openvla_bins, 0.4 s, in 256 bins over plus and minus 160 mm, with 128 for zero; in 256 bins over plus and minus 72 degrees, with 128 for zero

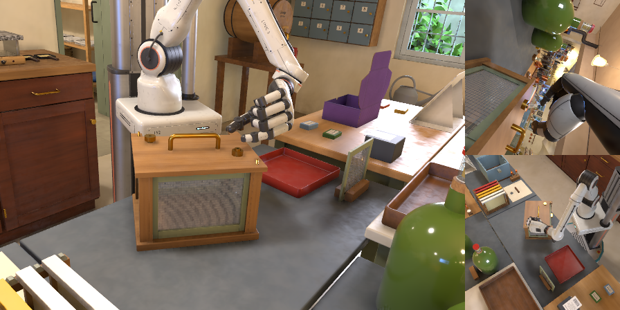R 20 -56 935, -85 41 -34, 50 38 -78, 27, tips 22 33 176, 21 100 178, 9 62 106, -14 57 94, -30 55 84. Base. Camera 1282, 8 -92 -38

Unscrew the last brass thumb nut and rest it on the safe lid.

127 131 130 121 123 139 49 128 128 128 128 128 128 128 128 128 128 128 128 128 128 128 128 128 128
